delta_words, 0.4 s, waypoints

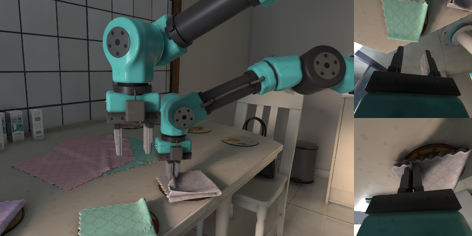R -4 313 718, -1 100 0, 97 1 24, 6. L -78 159 487, 0 100 0, 97 0 25, 42. Camera 340, 1 20 98, 100 -3 0

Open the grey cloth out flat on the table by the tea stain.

R right 3 down 1 away 1 close 5 L right 0
